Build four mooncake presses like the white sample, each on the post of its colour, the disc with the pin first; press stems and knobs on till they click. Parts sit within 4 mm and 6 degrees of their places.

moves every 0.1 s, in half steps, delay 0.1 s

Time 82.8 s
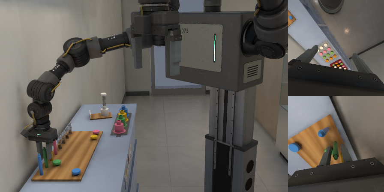C516 R388649548498600500405498530030e423544586 L501534425500600500566500425110e562462446

R500498500500500500477
hold
hold
hold
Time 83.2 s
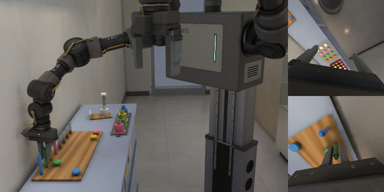C516 R388649548498600500405498530014e423544586 L501534425500600500566500425110e562462446

R500500500
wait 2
R500466500
R505434505
R521420536500500498500
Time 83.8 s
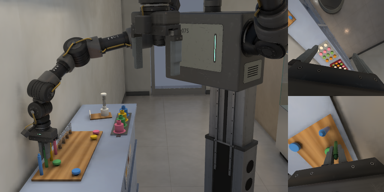C516 R388647548498600500405498530013e423542587 L501534425500600500566500425110e562462446

R544434574499500496500
R562458604
R572484619499500496500
R574498622e517486630
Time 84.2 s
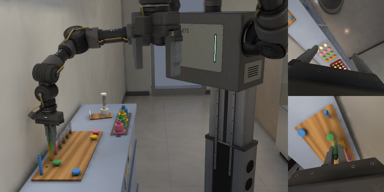C516 R395633560499600500404499530013e420531607 L501534425500600500566500425110e562462446

R574498618e525488623
R575498618e536494623
R576498620
R576498620
